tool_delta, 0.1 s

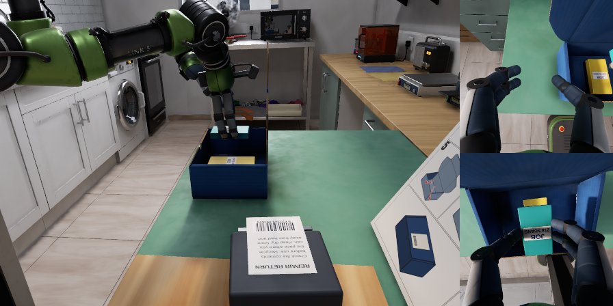R -9 235 715, 15 99 -2, -11 -1 -99, 44, tips 0 -30 144, 12 31 147, -12 31 146. L -26 210 910, 66 74 -7, -17 6 -98, 50, tips 0 34 145, 12 -33 146, -12 -33 147. Base. Camera 351, -2 38 92, 100 5 0

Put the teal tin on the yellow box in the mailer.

R499499507500500500485t500526491i500476494m500477494 L500500500500500500501t500500500i500500500m500500500 B500500500
